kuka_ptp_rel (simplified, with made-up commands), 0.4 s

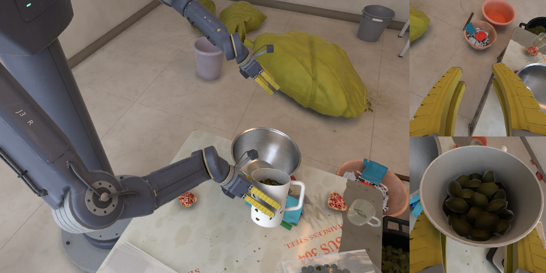R joints 39 24 -82 74 3 -58 -109, 683 -159 212, 79 -2 -62, 34 -82 46, 100. L joints 38 41 -67 83 23 -50 -86, 707 320 287, 72 1 -69, 20 -96 19, 51. Camera 548 -622 979, -8 67 -73, 99 12 0

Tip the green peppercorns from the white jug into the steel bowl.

R: PTP_REL {A1 3.84, A2 -4.73, A3 -3.17, A4 -6.02, A5 0.89, A6 -2.43, A7 -6.95}
R: GRIP(90.6)
L: GRIP(50.3)
